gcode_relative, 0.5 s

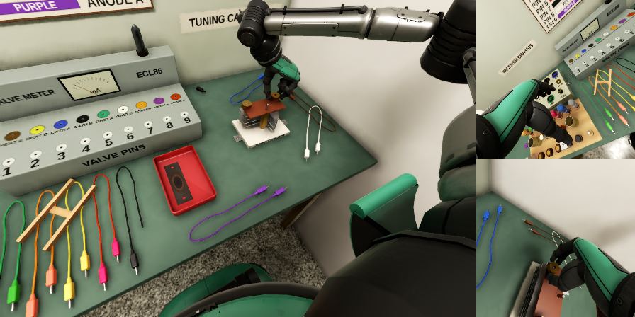R 508 -381 903, 1 0 -100, -13 -99 0, 24, tips 14 27 124, 24 66 125, 6 67 125, -10 41 56, -22 41 51. L 320 378 1071, 0 0 -100, -100 0 0, 96, tips 15 12 123, 21 -106 124, 4 -106 125, -13 -107 122, -28 -104 102. Base. Head -28 47. Camera 134 -37 1260, 49 -32 -81, -46 -89 7

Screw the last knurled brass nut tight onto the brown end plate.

T1 G91 G1 X-1.2 Y0.3 Z-0.8 A-0.3 B0.1 C61.7 S27.7
T1 M100 (index) 0.0 1.1 0.0
T1 M100 (ring) 0.2 -1.0 6.1
T1 M100 (little) -0.2 -1.1 4.3
